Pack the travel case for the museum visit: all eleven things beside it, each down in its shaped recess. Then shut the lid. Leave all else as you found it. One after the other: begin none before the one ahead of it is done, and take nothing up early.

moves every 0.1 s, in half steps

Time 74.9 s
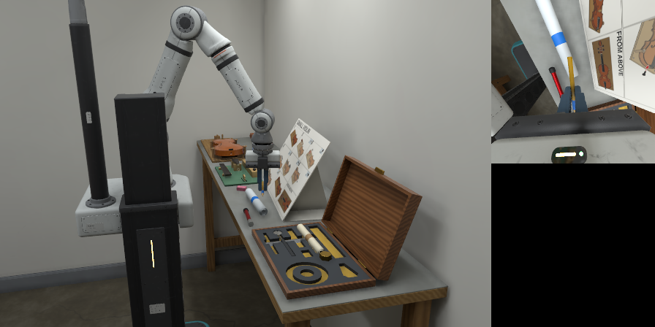C516 R510621577500600501600500497007e455489587

R510500390498484500500
R508500389498484500500
R508500389498486500500
R508500389498486500500
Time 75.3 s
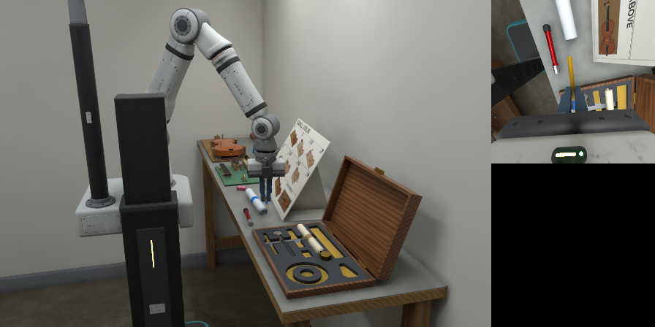C516 R511621553500600500600500509007e457491576

R509500387500484500500
R509506387500484500500
R509514396498486500500
R509538418498490500500
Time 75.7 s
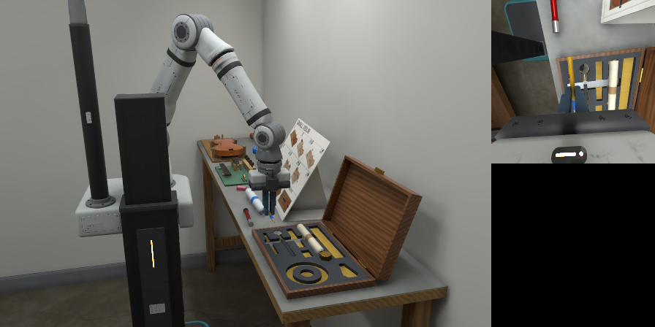C516 R513622529500600501598500521007e460496564

R505562446498494500500
R504562472
R502548492
R500526500
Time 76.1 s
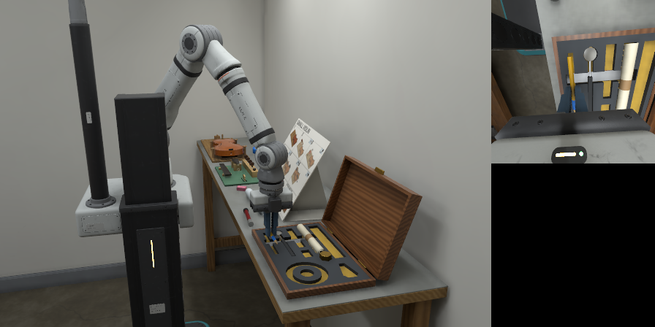C516 R513634521500600500597500523007e466504556

hold
hold
hold
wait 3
R500510502
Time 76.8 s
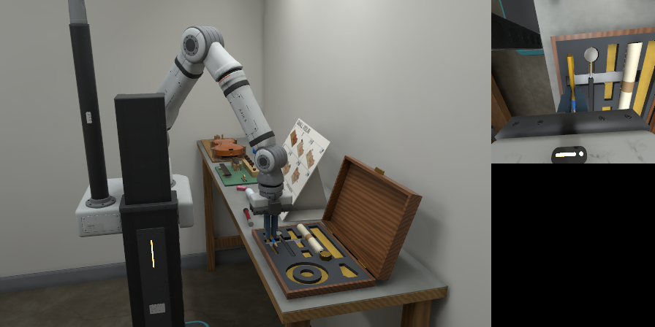C516 R513636521500600500597500523007e467504555

R499520504
R500520502
R500514500
R500508500
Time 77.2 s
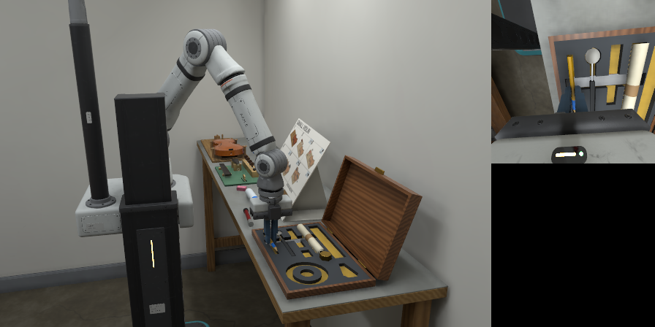C516 R513639522500600500597500523007e469506554

hold
hold
hold
R500500500500500500510
R500500500500500500506
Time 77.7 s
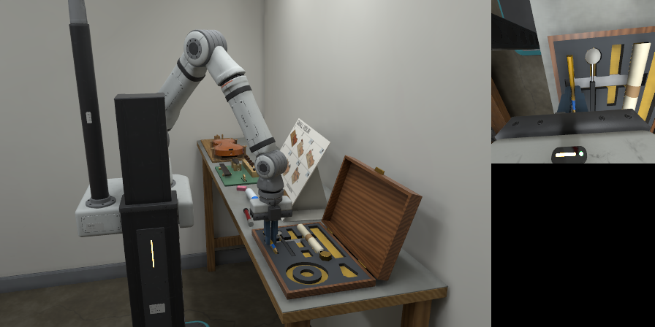C516 R513640522500600500597500523009e469507554

hold
hold
hold
hold
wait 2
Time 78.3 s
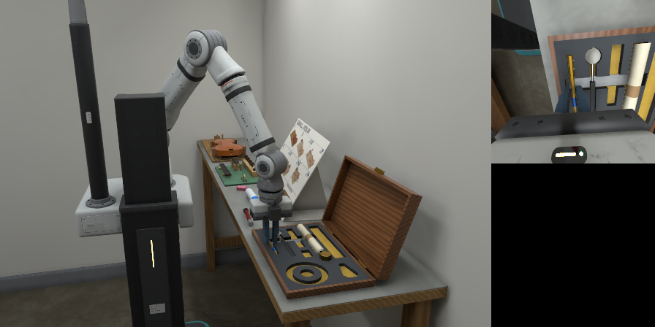C516 R513640522500600500597500523013e469507554

R500470500
R499440504500500500539
R498420522
R497418544
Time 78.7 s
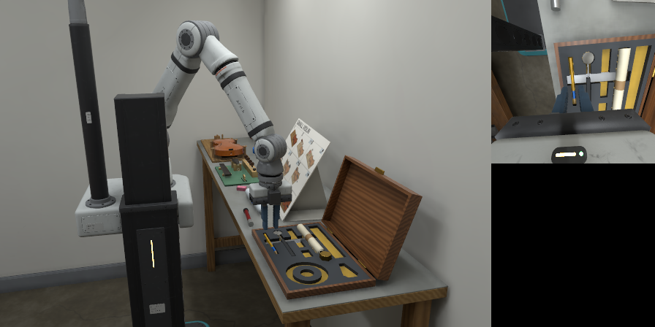C516 R513627525500600500597500523024e464500559

R495442573502500502500
R490474598
R490494610502500500500
R491498613504500501500
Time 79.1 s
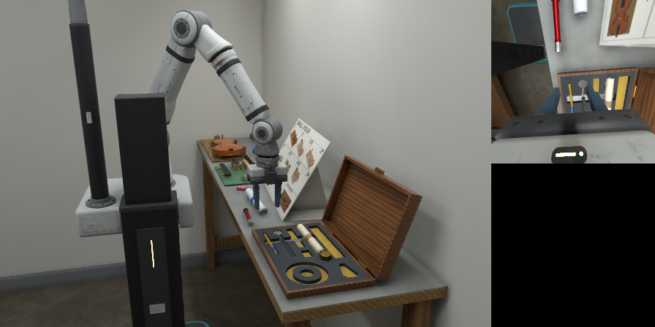C516 R511621546500600501597500523052e458493571

R490500610
R490500610
R489500612
R491500613504500501500
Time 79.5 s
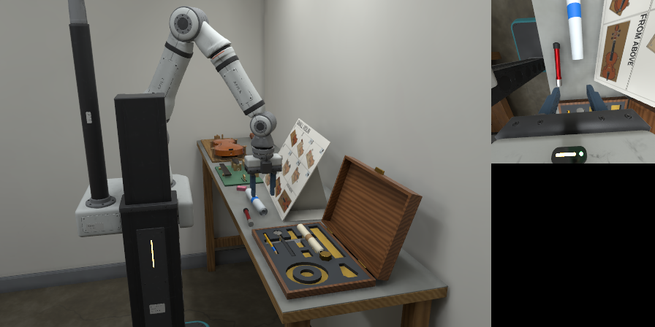C516 R509621570499600501597500523052e455490582

R492500611
R492500611504500501500
R490500610
R492500611504502501500
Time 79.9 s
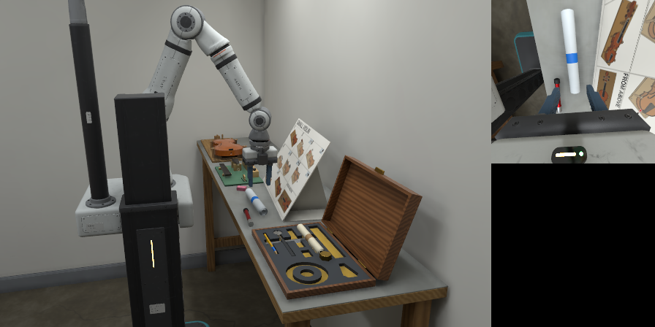C516 R508621594499600503597500523052e454488592

R491500613
R491500613504500501500
R494500611
R495500611
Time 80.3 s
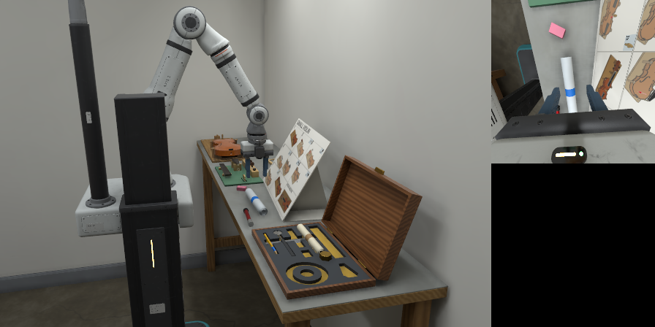C516 R506621618499600504597500523052e453488602

R497500612504500501500
R497500614
R499500612504500501500
R501500613
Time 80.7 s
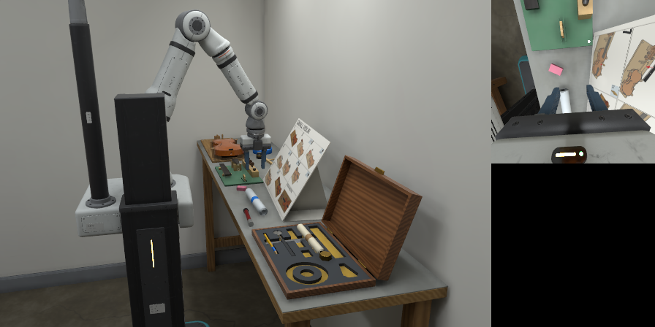C516 R506621643498600506597500523052e454490612

R505502613504500501500
R507502614
R507500614504500501500
R509500614
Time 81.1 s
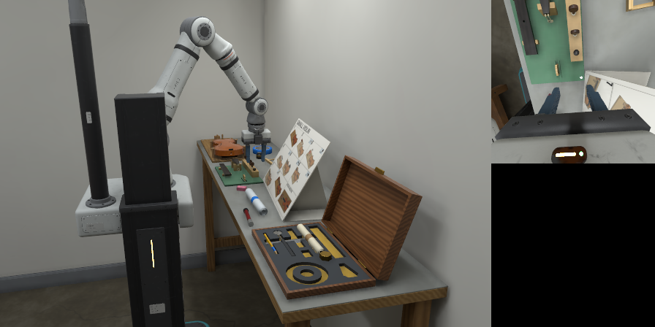C516 R507621664498600507597500523052e457494624

R510502612504500501500
R510502612
R510500612504500501500
R510500612
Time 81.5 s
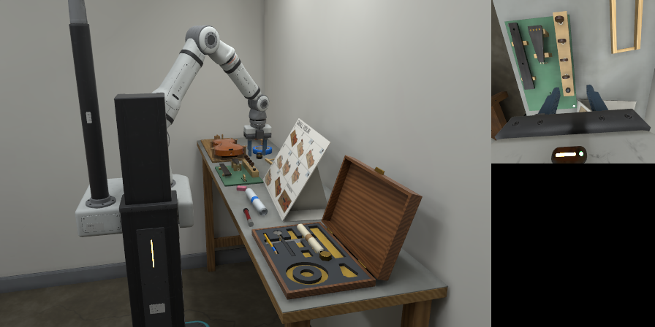C516 R509621691497600509597501523052e460501636

R510502612504500499500
R508502612
R508500610504500501500
R510500610
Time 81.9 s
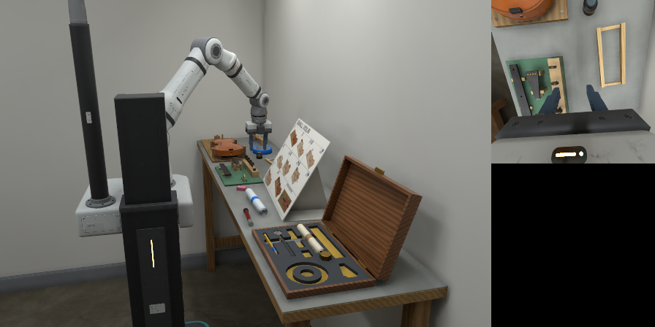C516 R511621716497599511597500523052e462511649

R510500612
R508500612504500501500
R508502612
R508502610
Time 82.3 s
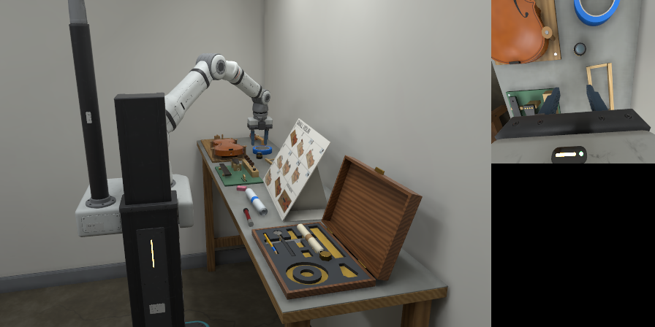C516 R513621737497599512597500523052e464526662

R506508608
R507518595504500501500
R506530560
R503536523
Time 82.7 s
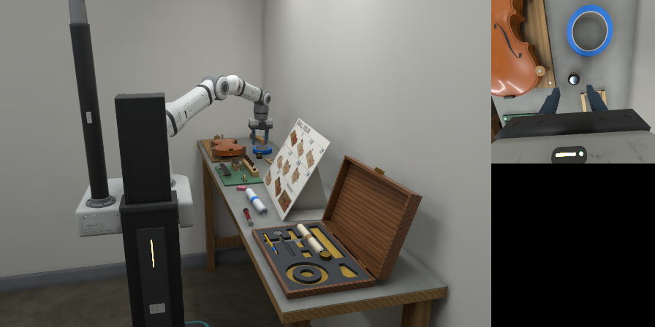C516 R514625756496599513597501523052e466547673

R502522502
R500508498
hold
hold
hold
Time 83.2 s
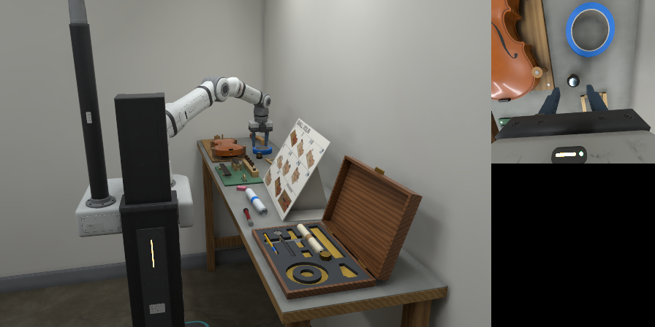C516 R514628757496599513597501523052e467548674

R501520504
R500542508500500498500
R498552510
R498548508
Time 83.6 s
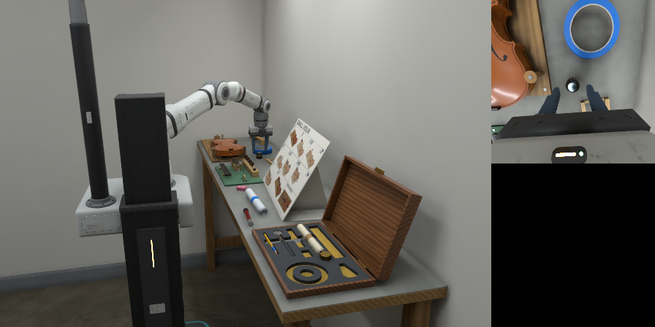C516 R515634758497599514597500523052e467553675

R499538504
R500528502
R500512502
hold
